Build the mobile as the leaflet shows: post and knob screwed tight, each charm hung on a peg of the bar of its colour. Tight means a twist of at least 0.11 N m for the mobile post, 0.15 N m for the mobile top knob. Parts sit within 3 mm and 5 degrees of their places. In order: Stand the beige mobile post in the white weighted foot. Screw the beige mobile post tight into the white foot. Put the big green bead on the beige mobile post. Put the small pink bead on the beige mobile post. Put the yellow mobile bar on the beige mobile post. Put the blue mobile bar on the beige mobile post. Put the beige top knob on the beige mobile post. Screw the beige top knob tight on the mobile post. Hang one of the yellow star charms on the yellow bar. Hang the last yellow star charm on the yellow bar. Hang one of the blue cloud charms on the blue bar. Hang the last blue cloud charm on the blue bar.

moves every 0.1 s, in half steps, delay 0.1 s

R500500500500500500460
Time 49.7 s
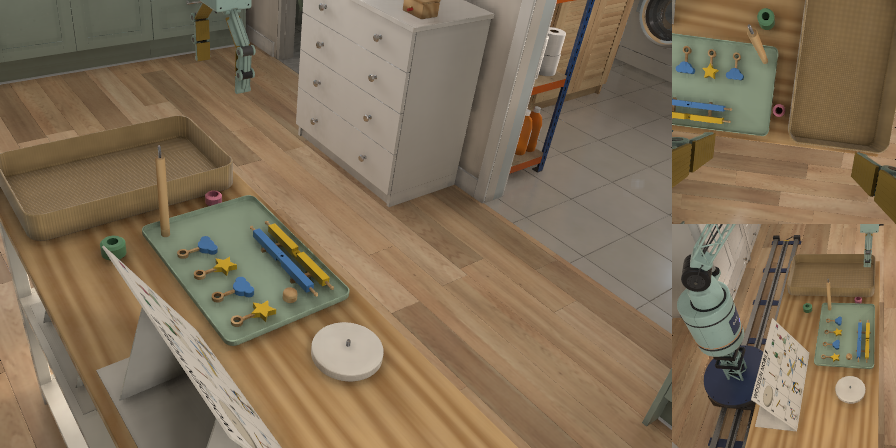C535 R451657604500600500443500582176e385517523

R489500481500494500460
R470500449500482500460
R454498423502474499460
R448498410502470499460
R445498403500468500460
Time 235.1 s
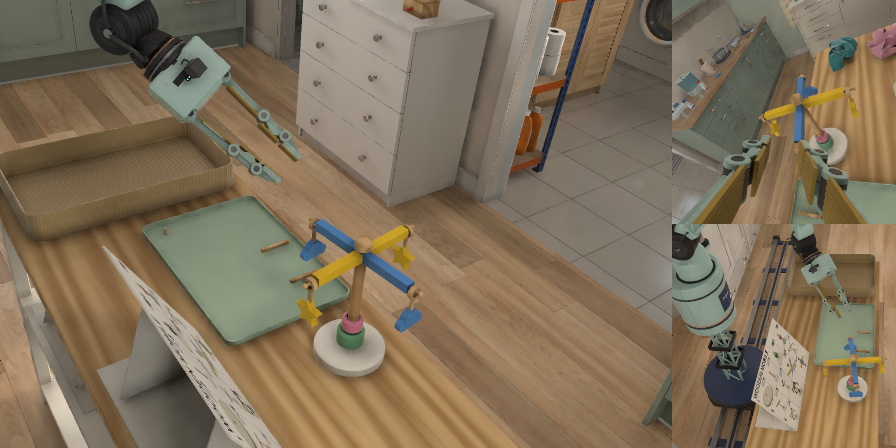C535 R489652508578558478441558444040e414486519

hold
hold
hold
hold
hold
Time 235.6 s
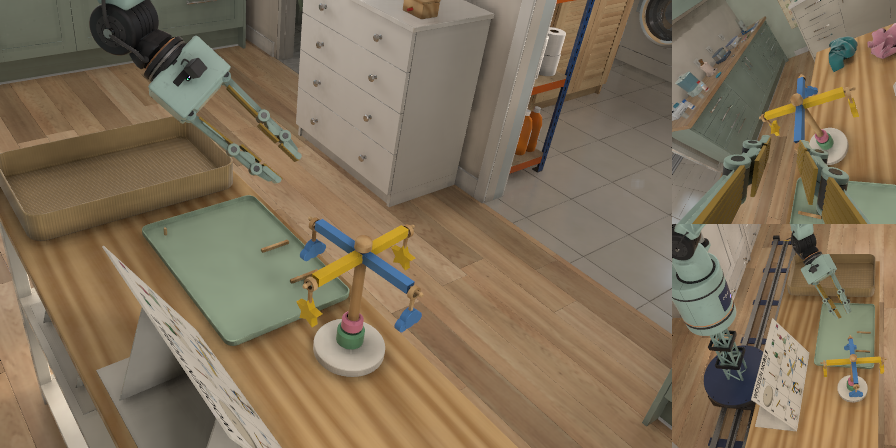C535 R489652508578558478441558444040e414486519

done
